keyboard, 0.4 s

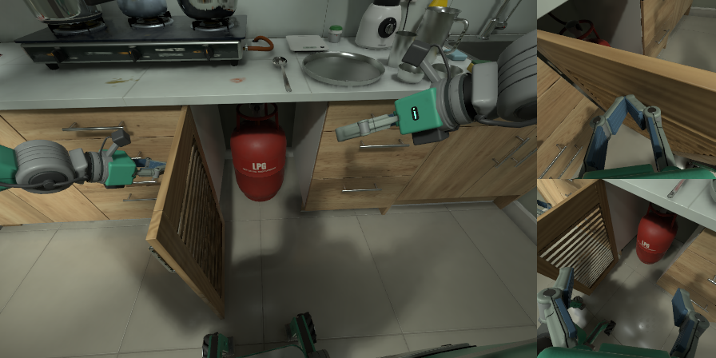R 175 231 340, -52 66 54, 81 18 56, 116. L -274 387 394, 58 58 58, 71 0 -71, 0. Base. Camera 1127, 0 74 67, 100 0 0

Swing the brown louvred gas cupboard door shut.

L> d31 f1 w10 q2
